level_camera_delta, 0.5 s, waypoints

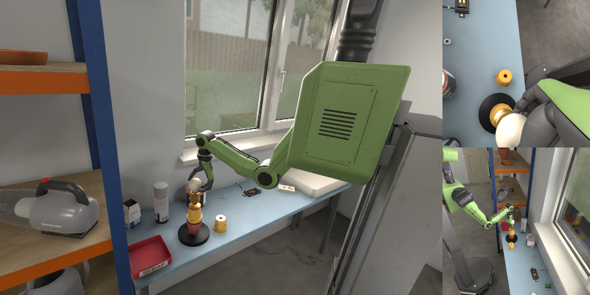R -76 520 865, -60 80 5, 80 60 -6, 51, tips 15 11 124, 22 77 125, 4 78 125, -12 73 122. Base. Camera 812, 3 36 93, 100 -7 0

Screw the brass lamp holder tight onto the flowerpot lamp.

R500501497498524500485t500510499i499496500m500498500r500501500 B500500500
